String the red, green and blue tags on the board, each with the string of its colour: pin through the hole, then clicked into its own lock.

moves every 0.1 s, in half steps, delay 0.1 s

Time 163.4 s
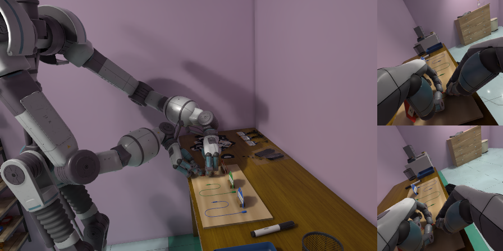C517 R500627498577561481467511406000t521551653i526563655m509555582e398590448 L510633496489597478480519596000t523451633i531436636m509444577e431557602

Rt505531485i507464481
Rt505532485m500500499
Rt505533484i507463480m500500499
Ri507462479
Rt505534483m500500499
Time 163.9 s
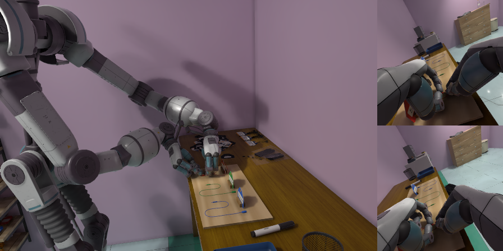C517 R500627498577561481467512406000t521551652i526563655m509555580e398590448 L510633496489597479480519596000t523451633i531436636m509444577e431557602

Rt505535483i507461478 L502500499
Rm500500499 L504498498
hold
L503500496
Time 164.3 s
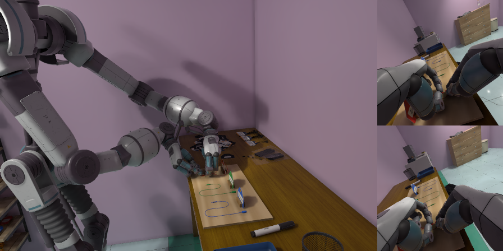C517 R500627498577561481467512406000t521552652i526563655m509555579e398590448 L510633496489597479480519596000t523451633i531436636m509444577e431557602

L501502497
L499504498
hold
hold
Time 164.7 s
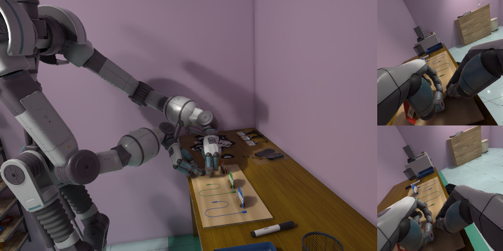C517 R500627498577562481467512406000t521552652i526563655m509556579e398590448 L510633496489597479480519596000t523451633i531436636m509444577e431557602

hold
L500502500
hold
L497504499
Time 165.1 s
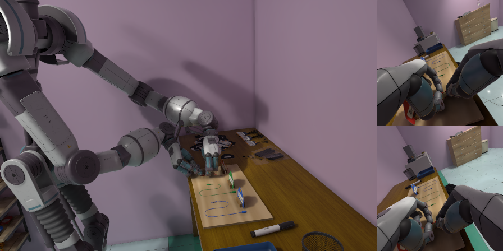C517 R500627498577562481467512406000t521552652i526563655m509556579e398590448 L510633496489597478480519596000t523451633i531436636m509444577e431557602

L496504500
L496502497t503489495i500512492m500500501
Ri507461478 L499502498t503490495
L501502497i500511492
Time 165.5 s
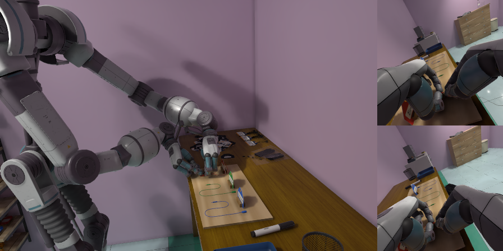C517 R500627498577561481467512406000t521552652i526563655m509556579e398590448 L509633495489597479480519596000t522451633i528435637m509444578e431557602

hold
Lt503493497i501509494m500500501
Lt502496498i496505496m500501503
Lm500501504
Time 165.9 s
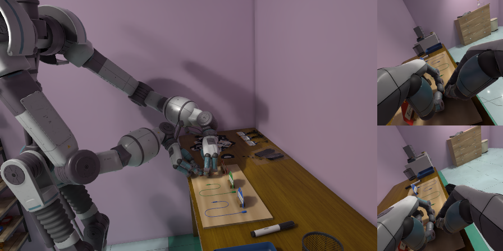C517 R500627498577562481467512406000t521552652i526563655m509556579e398590448 L509633495489597479480519596000t522451633i531436636m509444578e431557602

Lt503495498i499506496m500501504
Lt502496498i500504497
Lt502496499m500500503
hold
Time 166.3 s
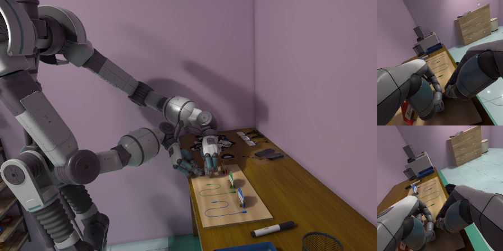C517 R500627498577561481467512406000t521552652i526563655m509556579e398590448 L509633495489597478480519596000t522452633i528436636m509445583e431557602

hold
Lm500500502
hold
hold
Lm500500501
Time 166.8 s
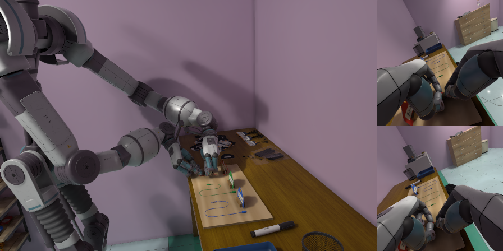C517 R500627498577561481467512406000t521552652i526563655m509556579e398590448 L509633495489597478480519596000t522451633i528436636m509445586e431557602

hold
Li501504498
hold
hold
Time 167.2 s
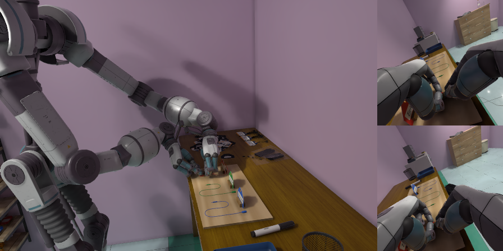C517 R500627498577561481467512406000t521552652i526563655m509556579e398590448 L509633495489597478480519596000t523451633i528436635m509446587e431557602

Lt502495497i501505497m500500499
hold
Lt502494497i501506496m500500498
hold
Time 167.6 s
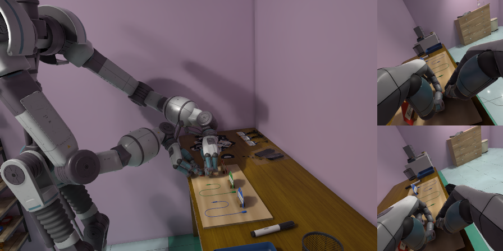C517 R500627498577561481467512406000t521552652i526563655m509556579e398590448 L509633495489597479480519596000t523451633i528436635m509445586e431557602

Lt502493496i501507496m500500498
hold
Lt502492496i501508495m500500497
hold
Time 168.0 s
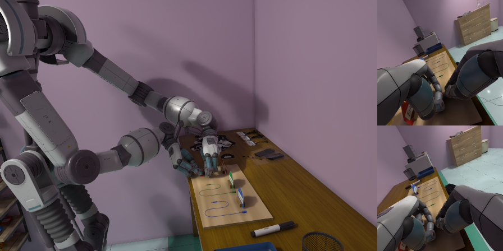C517 R500627498577561481467512406000t521552652i526563655m509556579e398590448 L509633495489597478480519596000t523451633i528436635m509445584e431557602

Lt503491495i502509494m500499497
hold
Lt503490495i502510494m500499498
hold
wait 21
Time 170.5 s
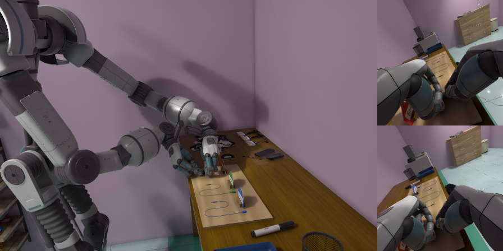C517 R500627498577561481467512406000t521552652i526563655m509556579e398590448 L509633495489597478480519596000t523451633i528436635m509444580e431557602

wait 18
R502512499t505532485i507463480 Lm500500499
R502510499t504526489i505469485 Lt502494496i501505496m500501502
R500504500t504523491i505473488e510498493 Lt501502499i499495499m500502508
R498498501t504520492i504476489e510496490 L501500502t501508500i498488500m500501509
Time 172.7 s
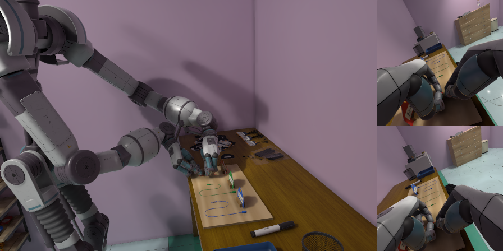C517 R500627498576562481467511406000t520551652i526563655m509556579e398590448 L509633495489597478480519596000t523451633i528436635m509444579e431557602

R497490499501494506500t504519493i504478491e500500487 Lt501509501i498487501
R495484498502488512500t504518494i504480492e485506485 L500498500t501509501i499490501m500500503
R490480494506482520500t504517494i503481492e472510481 L497500499t500503500i499497500m500500505
R488480490506476524500t504517494i503482493e464514479 L497498499
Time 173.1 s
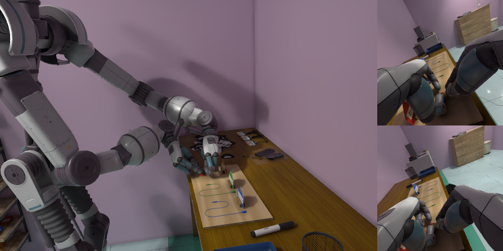C517 R500625498575564483470511405000t519550653i525562654m509556579e398591445 L509633495489597478480519596003t524458633i526424635m509446588e431557603

R490478490506474524500t504516494i503483493e464512479 L500492500i500501500
R488484490505476522500t501501500i495502500m500499504e476508476 L500492500
R492484493505480518500t502498501i492507502m500499507 L506486506502500508500
R494490494503486514500t503495501m500499509 L508486511503500519500
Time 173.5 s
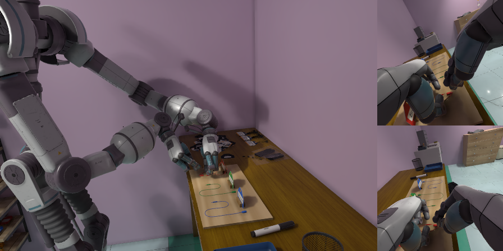C517 R497620496563578500486511402000t518554651i534556653m509555580e391593440 L509631495489597478480519596005t524460633i526423635m509446593e431557603

R498498496502492508500t505499500i498501500m500500505 L512488514505500527500
R499502498m500500501 L515488515505500531500e538480478
L515488515505500527500
Rt503501500i500499500m500500498 L510492510504498520500
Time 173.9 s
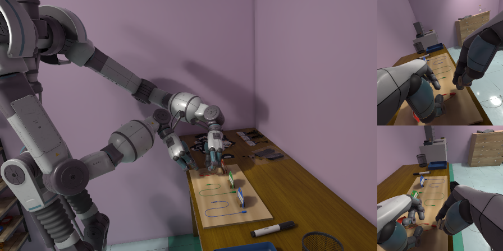C517 R496619496558582505493512401000t517550652i527563655m509554587e391593437 L511627498473594481477513597005t524460633i526423635m509446593e437553600

L503496505
hold
hold
hold
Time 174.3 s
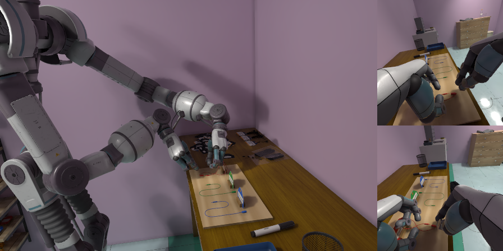C517 R496619496558581505493512401000t517550652i527563655m509554586e391593437 L512626500465592482475509596005t524460633i526423635m509446593e440552598

hold
hold
Ri500500499 L497502499
L496502500
Rt503500500i500501500
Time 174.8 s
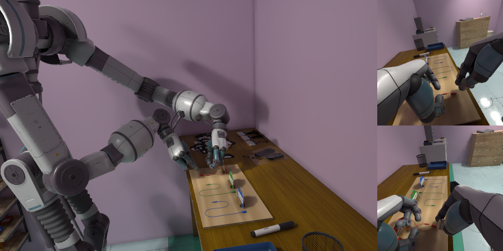C517 R496619496558581505493512401000t517549652i527562655m509554586e391593437 L512626500465592483475509596005t524460633i526423635m509446593e440552598

R500502500t503500500i500503501m500500502
hold
Rt503501499m500500502
Rt502502499i500501500
